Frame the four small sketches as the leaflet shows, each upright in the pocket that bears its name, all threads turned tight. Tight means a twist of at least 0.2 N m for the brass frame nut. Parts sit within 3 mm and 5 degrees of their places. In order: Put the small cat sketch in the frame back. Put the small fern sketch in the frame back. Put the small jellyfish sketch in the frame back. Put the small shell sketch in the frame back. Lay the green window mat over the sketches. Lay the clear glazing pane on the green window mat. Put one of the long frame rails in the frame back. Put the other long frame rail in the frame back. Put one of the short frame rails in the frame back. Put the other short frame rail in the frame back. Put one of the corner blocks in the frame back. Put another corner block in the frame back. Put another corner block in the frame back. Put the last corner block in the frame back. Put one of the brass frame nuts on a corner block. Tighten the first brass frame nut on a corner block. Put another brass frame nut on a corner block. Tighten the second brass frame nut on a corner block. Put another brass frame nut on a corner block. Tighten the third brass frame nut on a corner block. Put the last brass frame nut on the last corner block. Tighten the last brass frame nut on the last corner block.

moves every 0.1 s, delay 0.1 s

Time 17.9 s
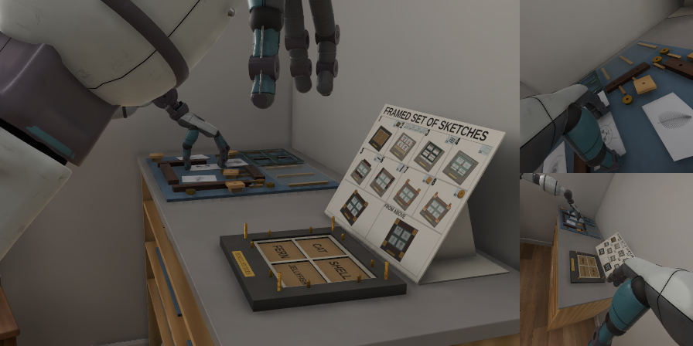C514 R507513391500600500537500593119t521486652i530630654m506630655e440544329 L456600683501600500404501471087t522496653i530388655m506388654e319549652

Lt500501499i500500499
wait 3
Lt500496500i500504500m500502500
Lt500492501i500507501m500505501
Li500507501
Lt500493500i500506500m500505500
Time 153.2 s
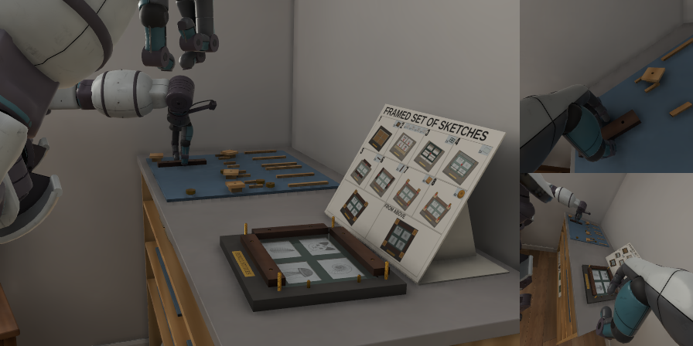C514 R476512419500600500537500593016t524532633i526584635m508555593e434546335 L437600698501600500529499404043t521474653i529410654m505411654e329547663

L500502500t500494500i500505500m500506500
L500501500t500491500i500509500m500509500
Lt500488500i500511500
Lt500494500i500505500m500505500
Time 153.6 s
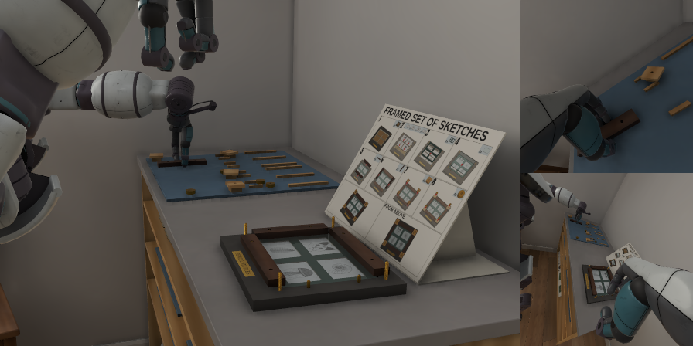C514 R476512419500600500537500593016t524532633i526584635m508555593e434546335 L437600697501600499529499404032t521469654i529417655m505418655e329547663

L499501501t500494499i500504500m500504500
L499501501i500502499m501501499
L500500501t501489497i500506498m501502499
Lt501484496i500508497m500503498
L500500500
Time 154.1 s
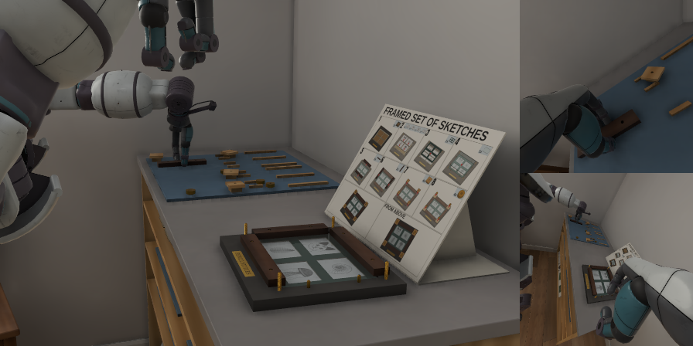C514 R476512419500600500537500593016t524532633i526584635m508555593e434546335 L437600698501600499529499404026t521466653i530420654m506420654e329547663

Li500510497m500505498
hold
L500501500i500510498
hold
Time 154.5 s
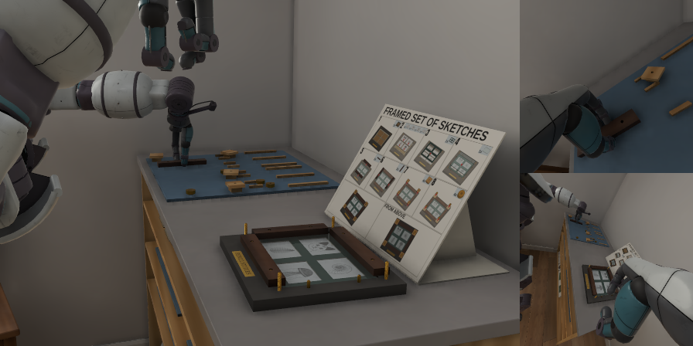C514 R476512419500600500537500593016t524532633i526584635m508555593e434546335 L437600698501600500529499404025t521466653i530420654m506420654e329547663

L500500500
hold
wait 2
L500487500
L501473498500501500500
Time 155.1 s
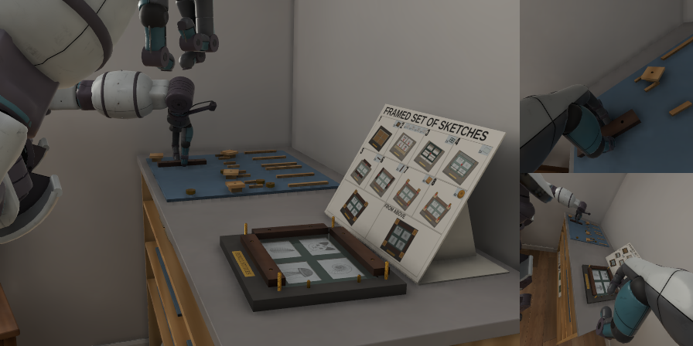C514 R476512419500600500537500593016t524532633i526584635m508555593e434546335 L436600698501600499529499404025t521466653i530421655m506420654e329547663

L506460488500505500500
L512458475500510500500
L520470460500516500500
L525488448500521501500
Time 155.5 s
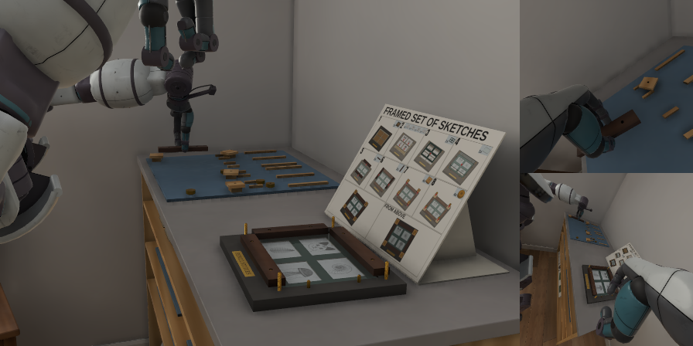C514 R476512419500600500537500593016t524532633i526584635m508555593e434546335 L440584690501600500519500402025t521466653i530421655m506420654e331545664

L528499443499523501500e511495501
L528501443499523500500e513493501
L528500442499523499500e514493502
L528500441499523500500e517493503
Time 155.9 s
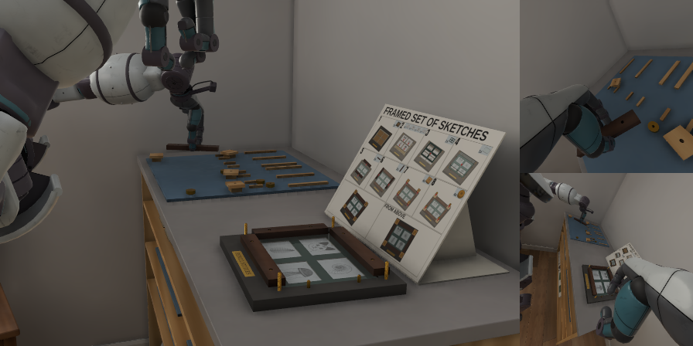C514 R476512419500600500537500593016t524532633i526584635m508555593e434546335 L452583666500600500485500401025t521466653i530421655m506420654e337542665

L527500442499523500500e522492502
L527501442499524500500e523493502
L526501441499524500500e525494502
L525501441499524500500e527492501
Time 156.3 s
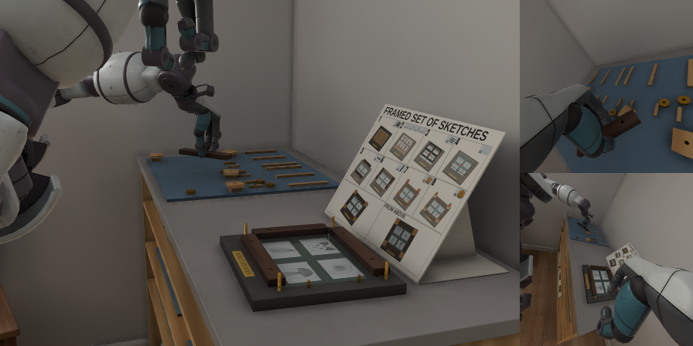C514 R476512419500600500537500593016t524532633i526584635m508555593e434546335 L463583641500600501452500412025t521466653i530421655m506420654e348539666

L525501440498524499500e530491499
L525500440498523499500e532492499
L525501440499523500500t502486497e535492499
L525501440499524500500e537491497
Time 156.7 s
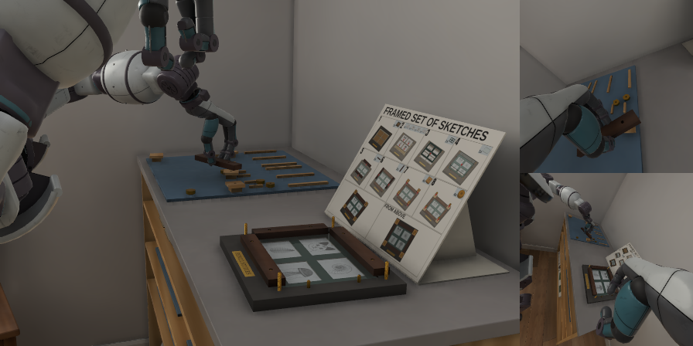C514 R476512419500600500537500593016t524532633i526584635m508555593e435546335 L474582616500600500425500434025t521466653i530421655m506420654e362535665

L525500440499524500500e538491496
L524500440499524499500e541494493
L524501440498524499500e542495491
L524501440498523500500e544494489
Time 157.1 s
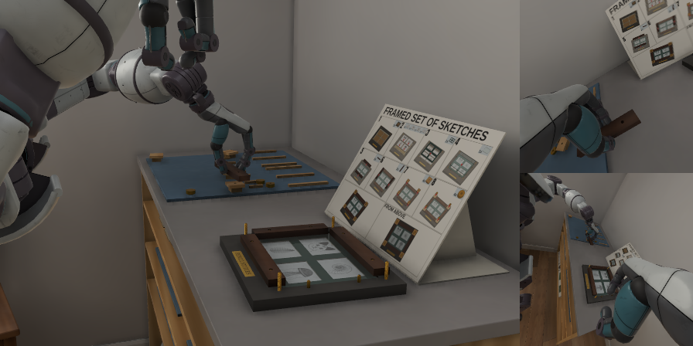C514 R476512419500600500537500593016t524532633i526584635m508555593e434546335 L484582590500600501407500464025t521466653i530421655m506420654e380531662

L524501440499523500500e546495487
L524501440499524499500e545497485
L525500440498524499500e545495482
L524501440498524500500e547498479
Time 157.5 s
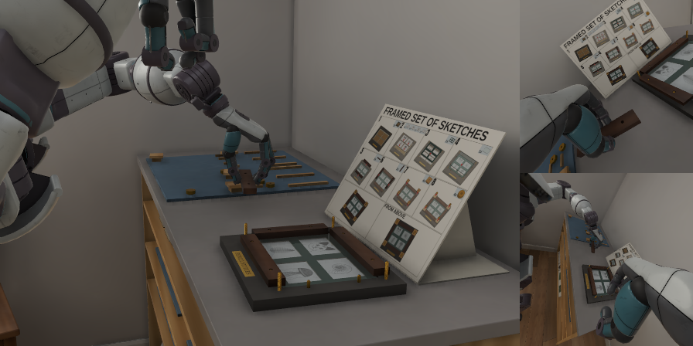C514 R476512419500600500537500593016t524532633i526584635m508555593e434546335 L494583565500600501400500498025t521466653i530421655m506420654e401528656

L524501440499524500500e548501477
L523501439499524500500e547502475
L523500439498523499500e546500471
L523500439498523499500e546502469
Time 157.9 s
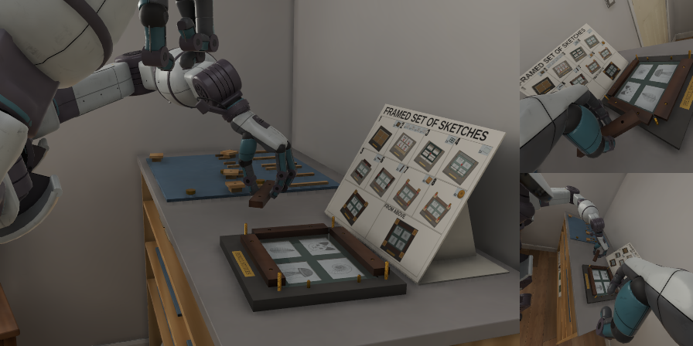C514 R476512419500600500537500593016t524532633i526584635m508555593e434546335 L504583539499600501406499533025t521466653i530421655m506420654e422528644

L522501439499524500500e546506466
L522502439499524500500e546508462
L522501439499523499500e543509461
L521501438498523499500e542513458
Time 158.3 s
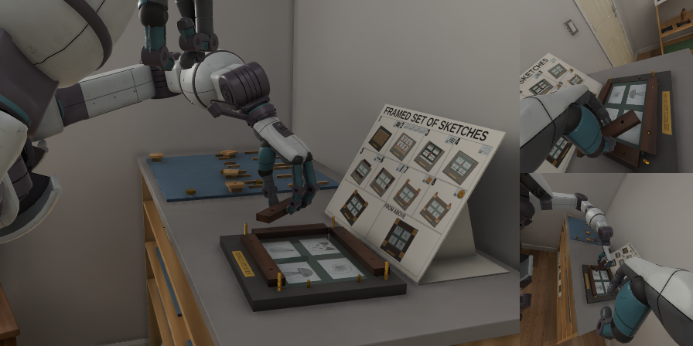C514 R476512419500600500537500593016t524532633i526584635m508555593e434546335 L513583513499600501423499564025t521466653i530421655m506420654e441530628

L520501438498524500500e541514454
L520501438499524500500e540514449
L520501438499523500500e538516445
L519503440499522500500e534519444
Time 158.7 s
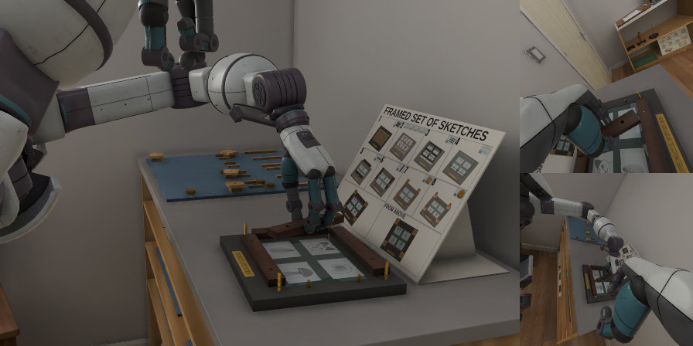C514 R476512419500600500537500593016t524532633i526584635m508555593e434546335 L522582487499600500450500586025t521466653i530421655m506420654e459535606

L515510450499519499500e527522451
L512517462499515499500e519522461
L507523478499509499500e511520477
L503524491
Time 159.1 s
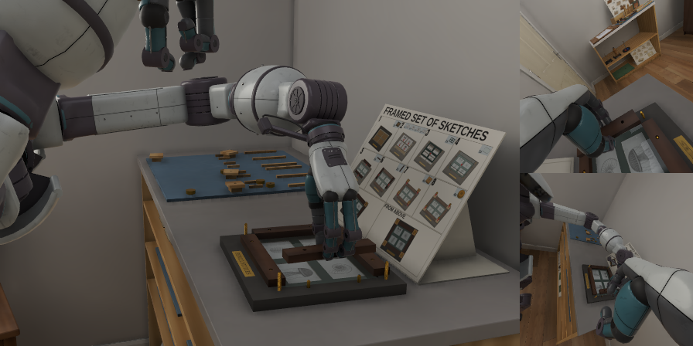C514 R476512419500600500537500593016t524532633i526584635m508555593e434546335 L529588467499600499474500597025t521466653i530421655m506420654e468544589

L500516499
L499505500500500500500
hold
hold
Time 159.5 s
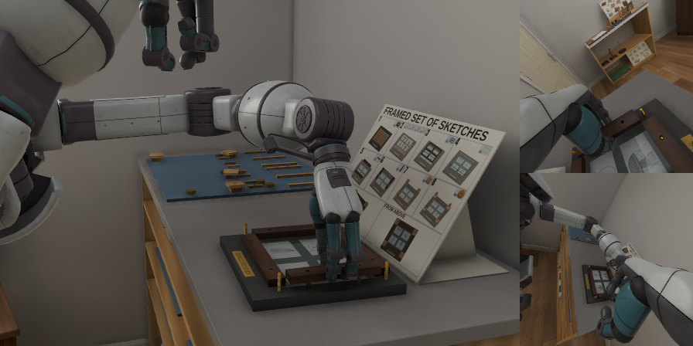C514 R476512420500600500537500593016t524532633i526584635m508555593e435546335 L529593466499600499475501597025t521466653i530421655m506420654e468547589

Lt503486496i500510497m500505499
L501501500
L502501499
L501503499
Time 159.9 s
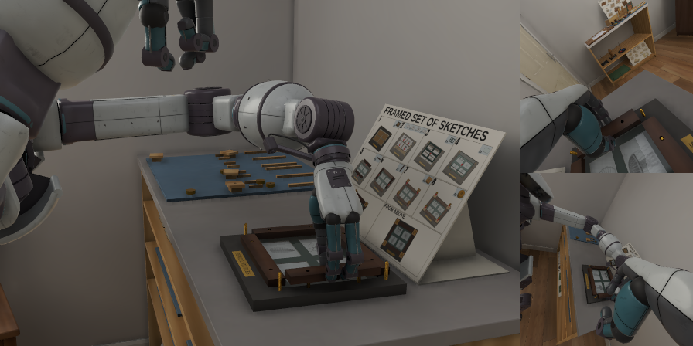C514 R476512419500600500537500593016t524532633i526584635m508555593e435546335 L529593466499600499475501597025t522466653i530421655m506421654e468547588

L500505499
L500506500
L500500500
hold
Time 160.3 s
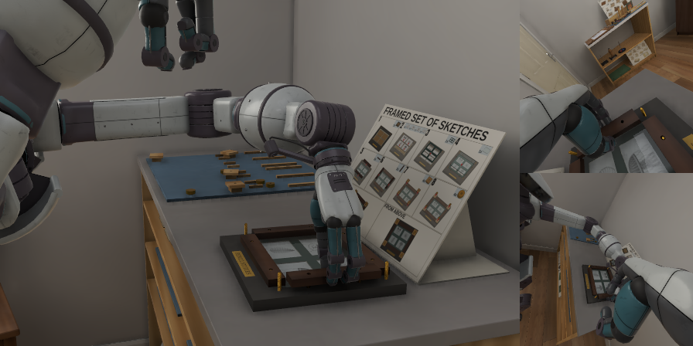C514 R476512419500600500537500593016t524532633i526584635m508555593e435546335 L529595466499600499475501597025t522466653i530421655m506421654e469548588

hold
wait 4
L500500500
L500501500500501500500
L500503500
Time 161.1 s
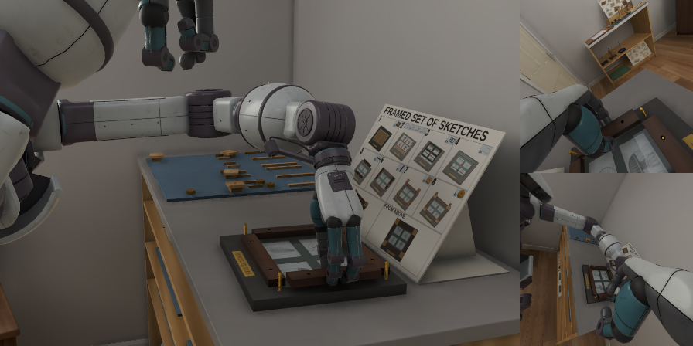C514 R476512419500600500537500593016t524532633i526584635m508555593e435546335 L529595466500600499475501597025t522466653i530421655m506421654e469548588

L500504500500501500500
L500505500
L500506500
hold
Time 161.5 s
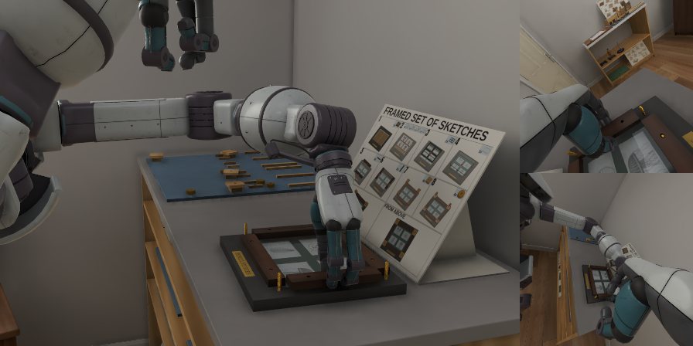C514 R476512419500600500537500593016t524532633i526584635m508555593e435546335 L529596465500600499477501597025t522466653i530421655m506421654e469550588

L500502500
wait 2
Lt501491498i499506498m500503499
Lt500498500i500502500m500501500
Lt500501500i500499500m500499500
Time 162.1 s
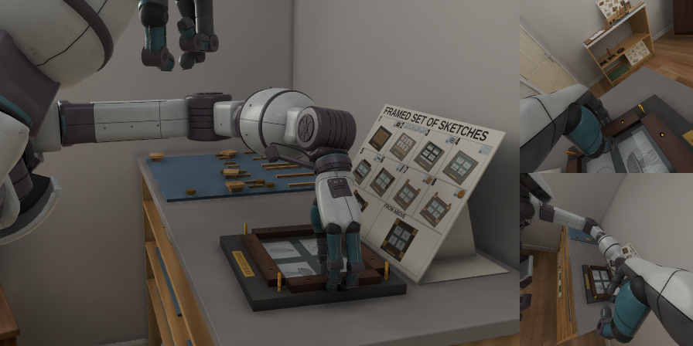C514 R476512419500600500537500593016t524532633i526584635m508555593e435546335 L529597465500600499477501597026t522467653i530421654m506421654e469550588

hold
Li500499500m500499500
Lt500501500i500499500m500498500
Lt500503500i500496500m500496500
Lt500506500i500492500m500493500
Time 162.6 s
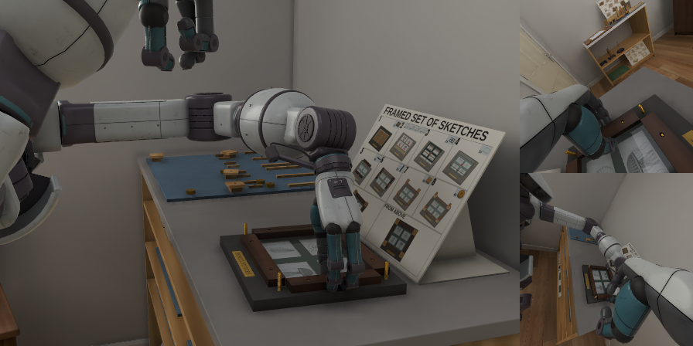C514 R476512419500600500537500593016t524532633i526584635m508555593e435546335 L529597466500600499477501597031t522469653i530418655m506418655e469550588

Lt500504500
Lt500501500i500497500
L500496501t500498500
L500484501
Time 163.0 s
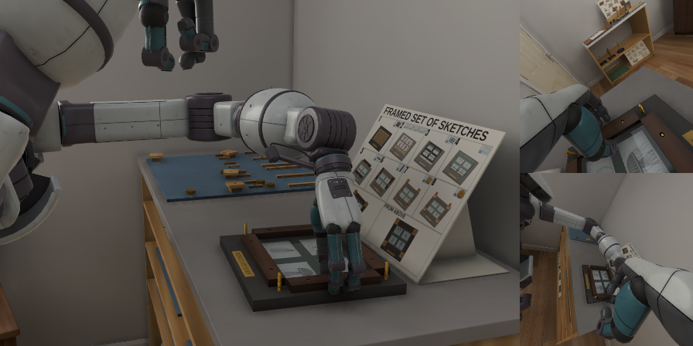C514 R476512419500600500537500593016t524532633i526584635m508555593e435546335 L529597466500600499477501597040t522473653i530412655m506412655e469550588

L498472507500498500500t500501500i500498500m500498500e498483505
L493466522500493500500t499505500i500494500m500495500e490475523
L488468539500488500500t499509500i500492500m500492500e482474539
L485481553500484500500e472479554
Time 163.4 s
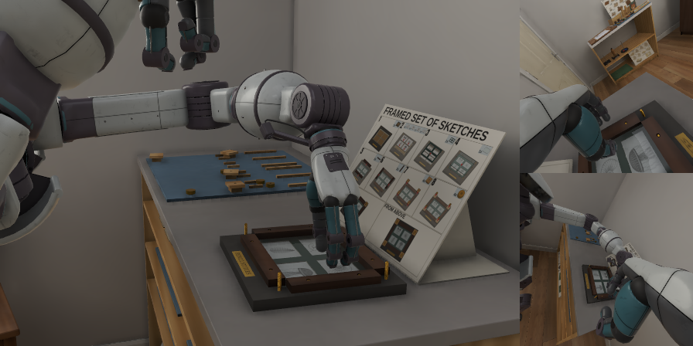C514 R476512419500600500537500593016t524532633i526584635m508555593e434546335 L527584474500600499467501595049t521476653i530407655m505407655e464541597

L483494560500481500500t500504500e467484557
L482500562500481501500e463489557
L482500561500481501500e461491553
L482500561500481501500e459492549
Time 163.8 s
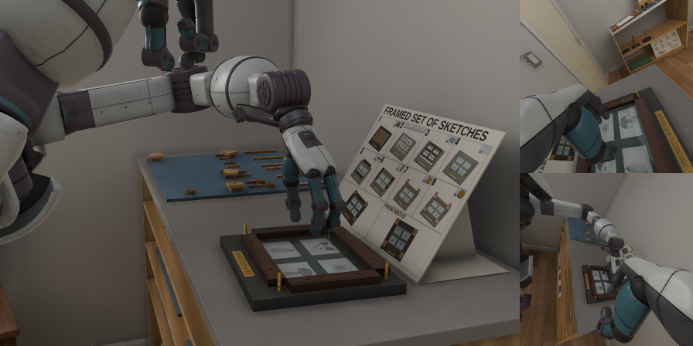C514 R476512419500600500537500593016t524532633i526584635m508555593e434546335 L519583501500600499442501581056t521480653i530404655m505404655e448535621

L482499561500481500500e456491546
L482499562501482500500e455492542
L481499561501482501500e453494540
L482500561500481501500e453496535
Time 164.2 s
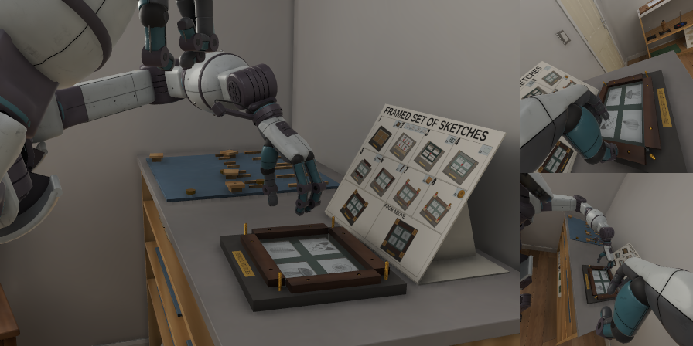C514 R476512419500600500537500593016t524532633i526584635m508555593e434546335 L510582527501600499422501562056t521480653i530404655m505404655e428533641

L482500561500481501500e451498533
L482500561501481501500e451500530
L482500561501481501500e451500526
L482500561501481501500e450501525
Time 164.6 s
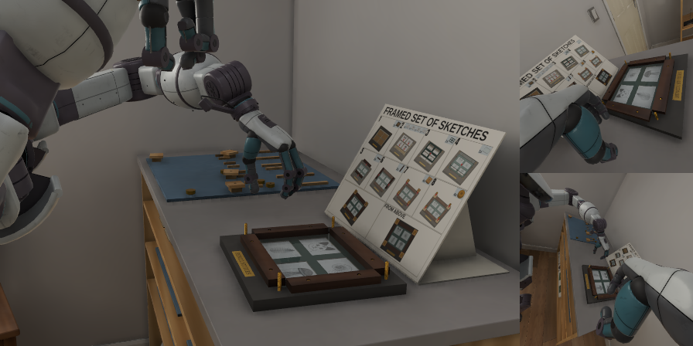C514 R476512419500600500537500593016t524532633i526584635m508555593e434546335 L503583553500600498407501537056t521480653i530404655m506404655e406533654

L481499561501481500500e450503521
L482500562501481500500e450505518
L482500562501481501500e451504515
L482501562501481501500e453505512
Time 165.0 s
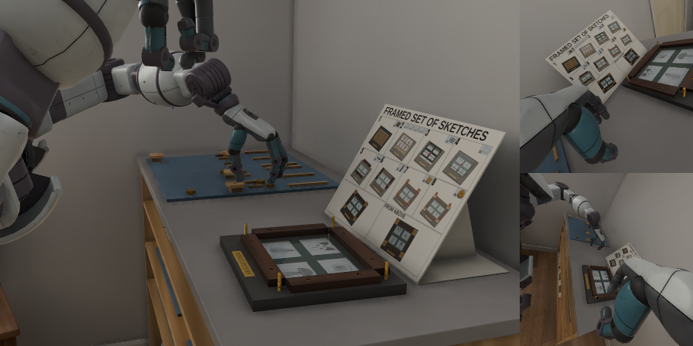C514 R476512419500600500537500593016t524532633i526584635m508555593e434546335 L494582580501600498400501509056t521480653i530404655m506404655e384535662

L482500561501482501500e454506510
L482499561501482501500e457506507
L482501559501482501500e460506505
L484506554501483501500e464507504
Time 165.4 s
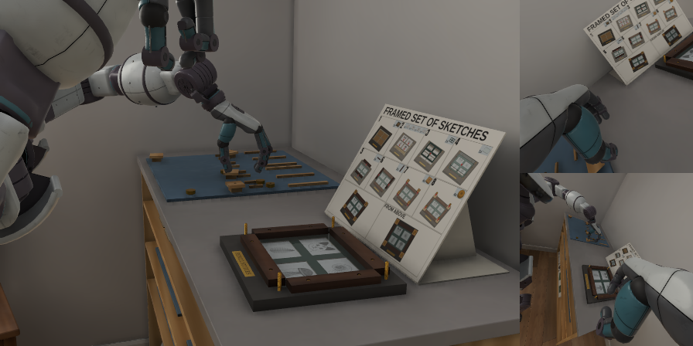C514 R476512419500600500537500593016t524532633i526584635m508555593e434546335 L486583606501600498402500482056t521480653i530404655m506404655e364538666

L487511544501486501500
L493519527501492500500
L497521512501496500500
L499513504
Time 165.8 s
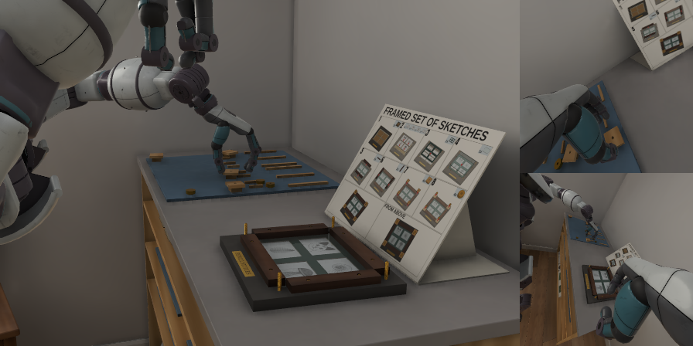C514 R476512419500600500537500593016t524532633i526584635m508555593e434546335 L482590619501600498405500468056t521480653i530404655m506404655e355542666

hold
L501500499
hold
hold
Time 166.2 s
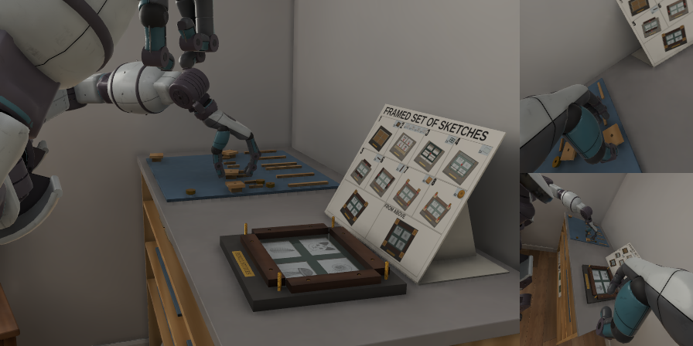C514 R476512419500600500537500593016t524532633i526584635m508555593e435546335 L482590619501600499405500468056t521480653i530404655m506404655e355542666

L500508501
L499516501
L499519501
L500516500
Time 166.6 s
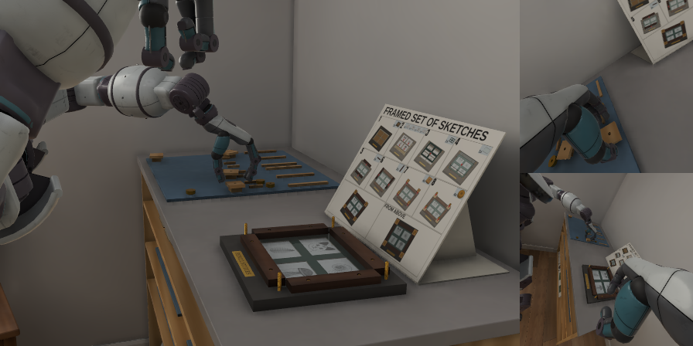C514 R476512419500600500537500593016t524532633i526584635m508555593e435546335 L482596619500600499405500468056t521480653i530404655m506404655e355544666

L500510500
hold
hold
Lt500497500i500502500m500502500
Lt500493500i500505500m500505500
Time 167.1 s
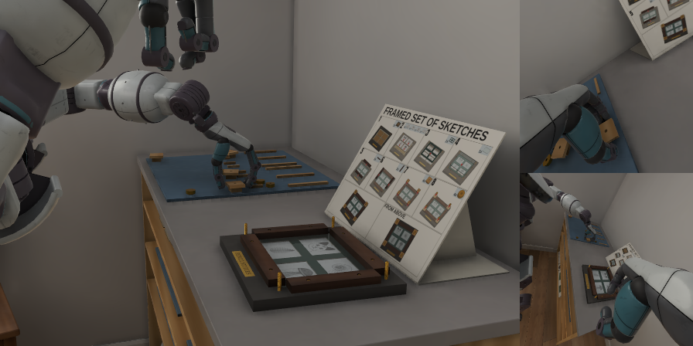C514 R476512419500600500537500593016t524532633i526584635m508555593e435546335 L482598619501600499405500468055t521480653i530405655m506404655e355545666

Li500505500m500505500
Lt500495500i500505500m500505500
Lt500496500i500505500m500505500
Lt500498500i500502500m500501500
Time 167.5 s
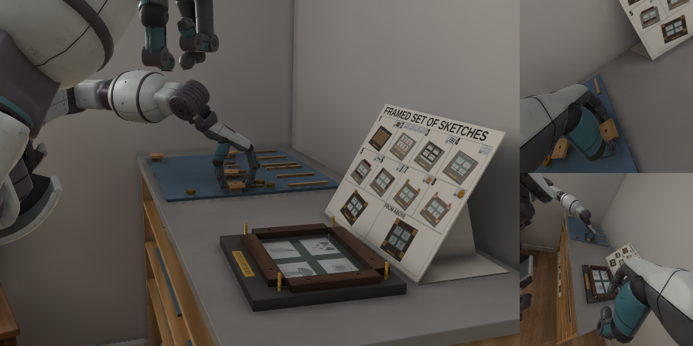C514 R476512419500600500537500593016t524532633i526584635m508555593e435546335 L482598619501600499405500468043t521473654i530411655m506410655e355545666

Lt501493498i500504499m500502499
Lt501488497i500507498m500503498
Lt501488497
Lt501488498i499508499m500504499
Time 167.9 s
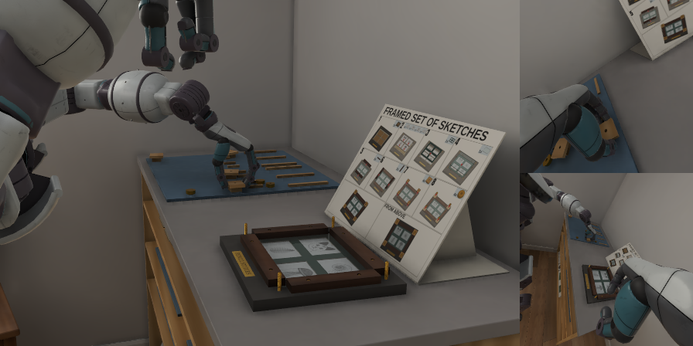C514 R476512419500600500537500593016t524532633i526584635m508555593e435546335 L482598619501600499405500468040t522471653i530412654m506411654e355545666

hold
hold
Lt500489498
L500498500
L500487499e500493500
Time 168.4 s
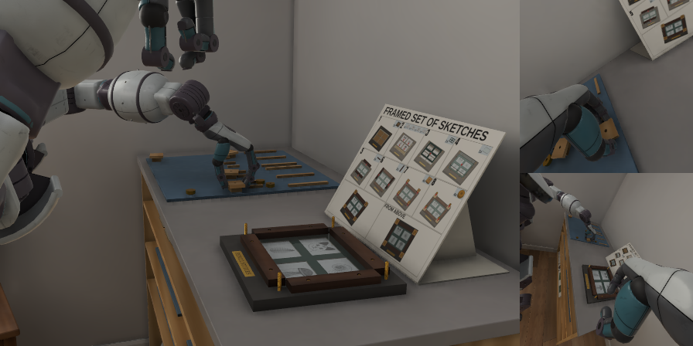C514 R476512419500600500537500593016t524532633i526584635m508555593e435546335 L482598619500600499405500468040t521471653i529412655m505411654e355545666

L502474496500501500500e505487499
L508465484500505500500
L515464470500510500500
L522476456500514500500
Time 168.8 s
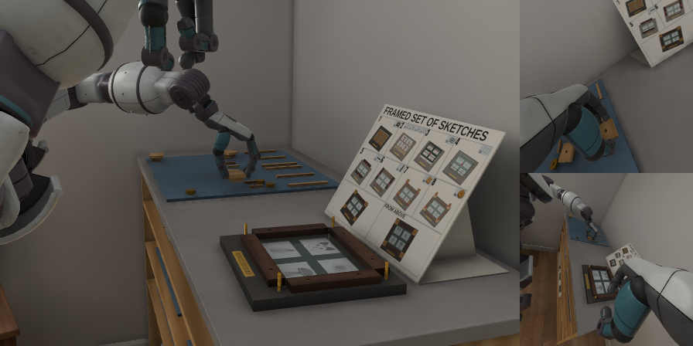C514 R475512419500600500537500593016t524532633i526584635m508555593e435546335 L484587615501600499404501473040t521471653i529412655m505411654e360539666

L526491447500517500500e545489494
L528500443500518500500e550491492
L528500442500519500500e551493490
L527500442500519500500e551494487
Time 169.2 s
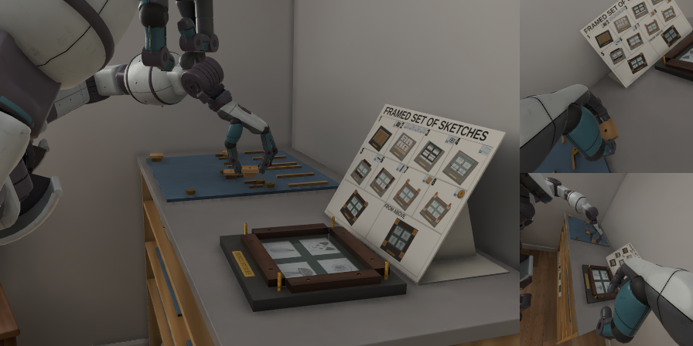C514 R476512419500600500537500593016t524532633i526584635m508555593e435546335 L495583592500600500400500498040t521471653i529412655m505411654e382535663

L527500443499518500500e550494486
L527501443499518500500e551496482
L527501443499519499500e551499479
L528501442499519499500e550499477
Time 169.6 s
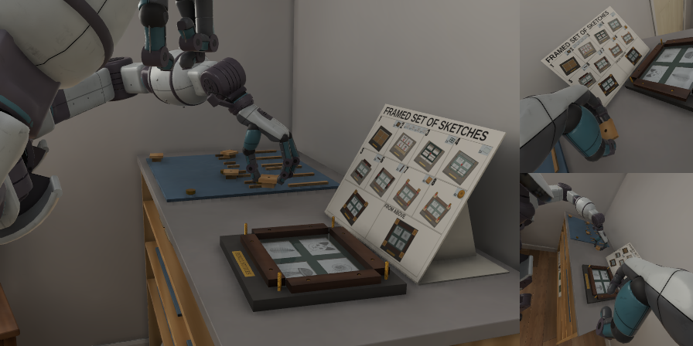C514 R476512419500600500537500593016t524532633i526584635m508555593e435546335 L507582567499600500403499525040t521471653i529412655m505411654e404533655

L527500443499518499500e549499474
L527500443499518499500e550501470
L527501443499518500500e548504469
L527502443500519500500e548505465
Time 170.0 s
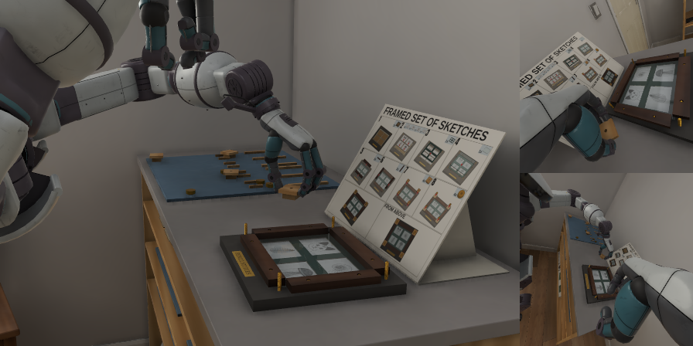C514 R475512419500600500537500593016t524532633i526584635m508555593e435546335 L519583543500600500414500551040t521471653i529412655m505411654e426533642

L528499443499519499500e546505462
L527500442499518499500
L527501443499518499500
L527501443500518499500e541511453
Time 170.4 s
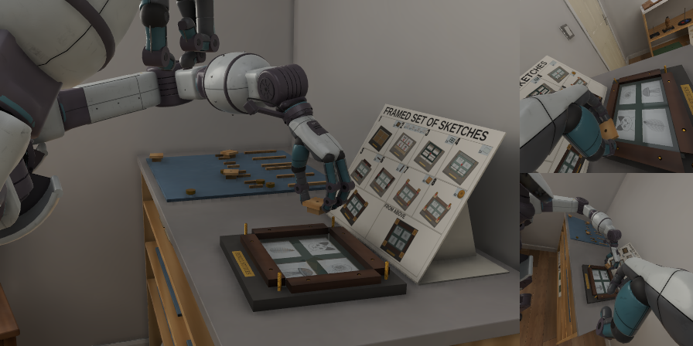C514 R476512419500600500537500593016t524532633i526584635m508555593e435546335 L531582518500600500431500573040t521471653i529412655m505411654e446536624

L527501443500518500500e539511449
L527500442499518499500e537511445
L526501443499518499500e534513442
L526500445500518499500e531511437
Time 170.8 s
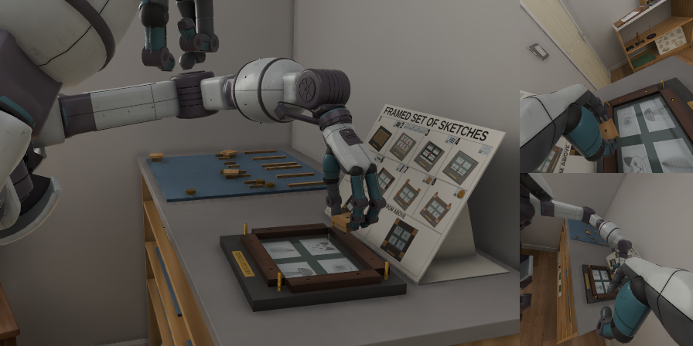C514 R476512419500600500537500593016t524532633i526584635m508555593e435546335 L543583493499600499454501589040t521471653i529412655m505411654e463541600

L524502449500516500500e525509439
L518506461500512499500e517502452
L511510475500508499500e508497471
L505506489e503495487
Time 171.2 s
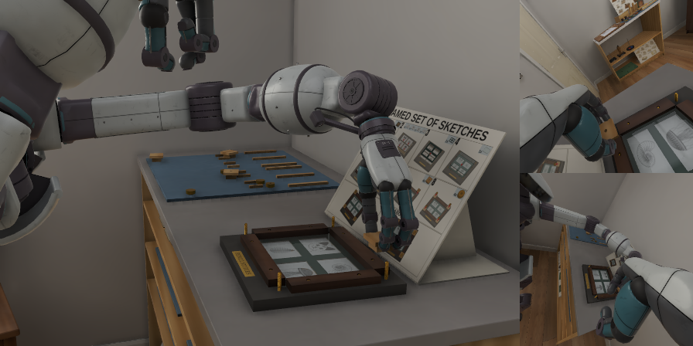C514 R476512419500600500537500593016t524532633i526584635m508555593e435546335 L552584474499600499474500597040t521471653i529412655m505411654e471542579

hold
hold
hold
hold
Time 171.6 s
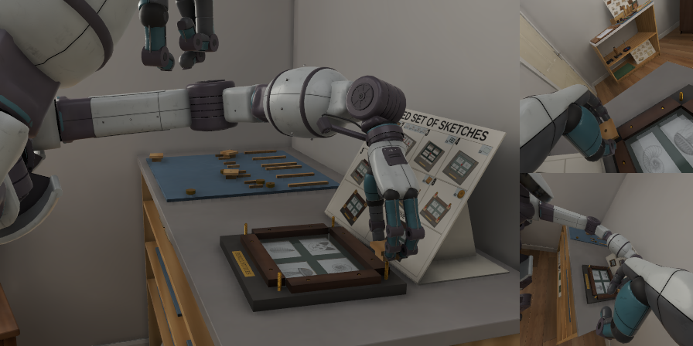C514 R476512420500600500537500593016t524532633i526584635m508555593e434546335 L553585472500600499476501597040t521471653i529412655m505411654e471542578

L501501499t500489498i501509498
L501501499
L500503499
L500505500
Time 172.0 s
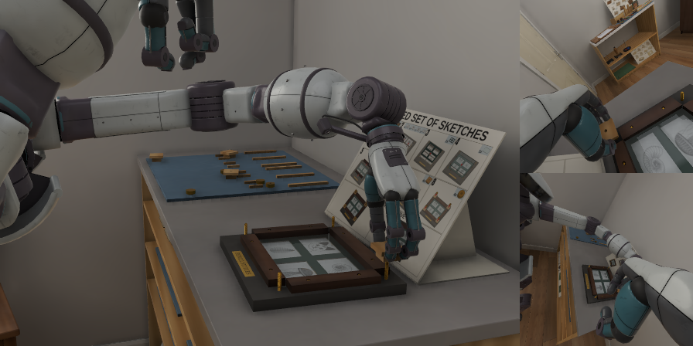C514 R476512419500600500537500593016t524532633i526584635m508555593e434546335 L553586472500600499475501597040t520471653i530412655m505411654e472542578

L500506500
L500506500
L500506500
L500505500
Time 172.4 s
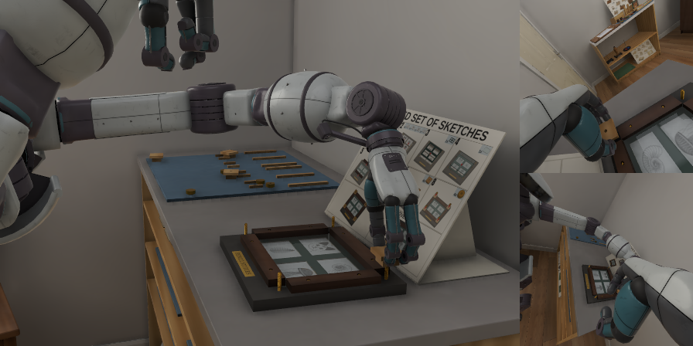C514 R476512419500600500537500593016t524532633i526584635m508555593e434546335 L553589472500600499475501597040t520472653i531412654m505411654e472544578

L500505500
L501506500
L501506500
L500506500
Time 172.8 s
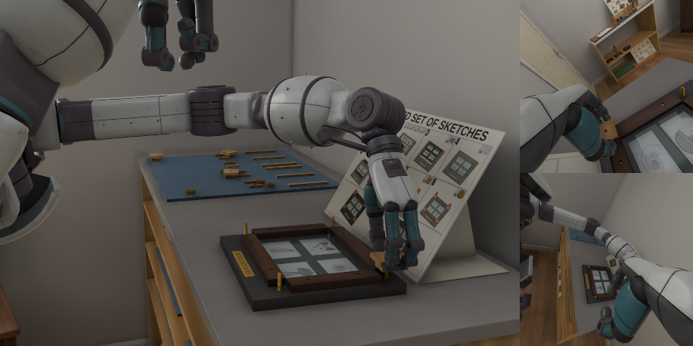C514 R476512419500600500537500593016t524532633i526584635m508555593e434546335 L553591472500600499475501597040t520472653i531412654m505411654e472546578

L500506500t502488498i499508498
L500506500
L500504500
hold
